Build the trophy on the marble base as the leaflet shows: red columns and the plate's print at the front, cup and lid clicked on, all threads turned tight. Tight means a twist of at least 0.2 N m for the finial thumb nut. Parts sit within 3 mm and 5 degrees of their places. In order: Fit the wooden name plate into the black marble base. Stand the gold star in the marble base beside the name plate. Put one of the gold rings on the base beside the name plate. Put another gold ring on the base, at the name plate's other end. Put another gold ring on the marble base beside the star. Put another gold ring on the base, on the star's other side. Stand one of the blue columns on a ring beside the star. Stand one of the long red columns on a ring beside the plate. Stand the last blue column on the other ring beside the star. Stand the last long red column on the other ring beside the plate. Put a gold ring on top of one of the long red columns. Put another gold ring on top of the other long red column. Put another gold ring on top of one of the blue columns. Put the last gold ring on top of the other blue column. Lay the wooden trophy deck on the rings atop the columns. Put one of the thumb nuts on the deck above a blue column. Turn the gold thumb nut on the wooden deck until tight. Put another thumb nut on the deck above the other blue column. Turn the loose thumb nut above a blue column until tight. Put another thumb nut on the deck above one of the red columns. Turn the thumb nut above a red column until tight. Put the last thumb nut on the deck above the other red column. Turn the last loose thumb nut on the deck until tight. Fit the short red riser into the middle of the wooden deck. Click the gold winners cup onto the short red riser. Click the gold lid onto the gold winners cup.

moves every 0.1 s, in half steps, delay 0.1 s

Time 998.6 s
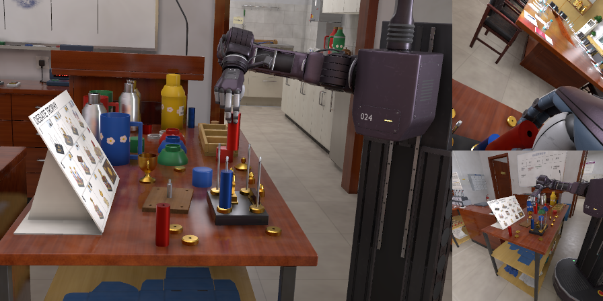C513 R508555572501600499483499402022t512521604i520555605m505554605r492535547l482535543e505523661

R567496477500480498500
Ri499492498m501496499r500501500l500501500
hold
R502500500500500498500
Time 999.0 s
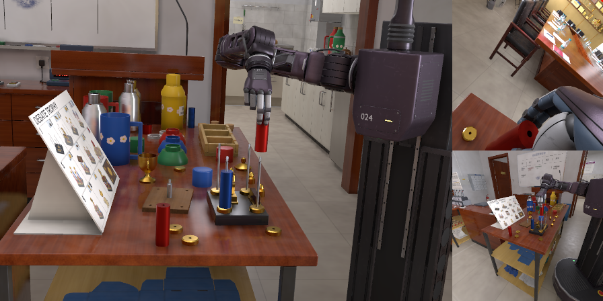C513 R522554567502600499497499400022t512521604i520555605m505555605r492535547l482535543e503521654

hold
R502506498
R502516500500500502500
R504522501
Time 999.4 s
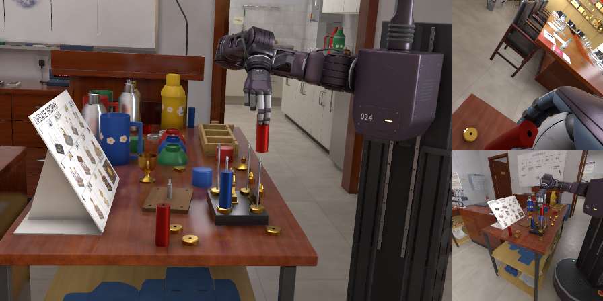C513 R522554567503600499497499400022t512521604i521555605m506555605r492536547l481535543e503522654

R504520499
R502514500
hold
hold
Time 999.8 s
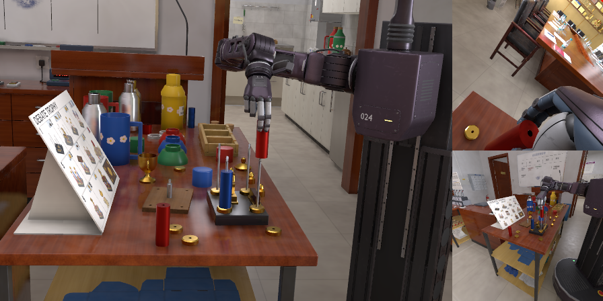C513 R522558567502600499498499400022t512521604i521555605m506555605r492536547l481535543e503523655

R500504500500500500500
hold
R502502500
R502486498e500488502
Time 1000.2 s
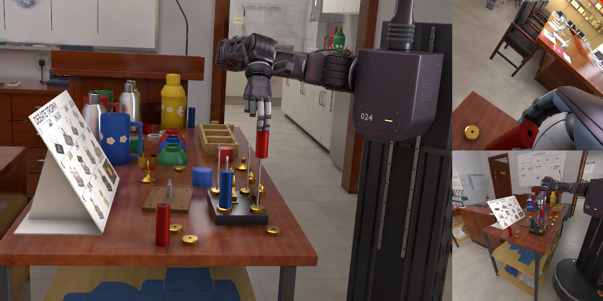C513 R522558568502600499498499400022t512521604i521555605m506555605r492536547l481535543e503523655

R500472498
R502476498
R504490499
hold
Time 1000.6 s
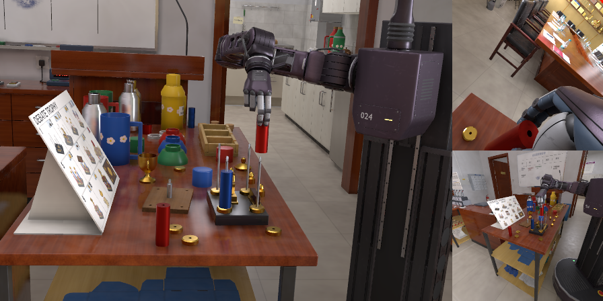C513 R522554567502600499498499400022t512521604i521555605m506555605r492536547l481535543e503521655

Rt503512498m499495498
hold
R502506500
R500516500498500500500
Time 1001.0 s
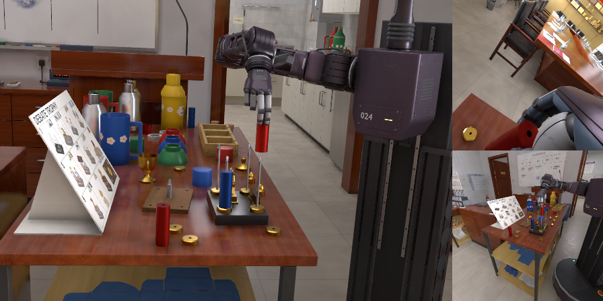C513 R522554567502600499498499400022t513520604i521555605m505555605r492536547l481535543e503521655

R500522502
R502518502
R502512500
hold
